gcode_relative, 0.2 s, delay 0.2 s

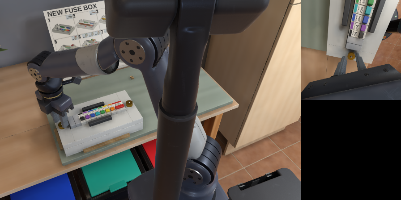R 381 327 105, -1 0 -100, -82 -58 1, 29. Camera -290 292 806, 66 -28 -70, -36 -93 3

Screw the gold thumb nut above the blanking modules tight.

G91 G1 X0.4 Y0.2 Z-6.5
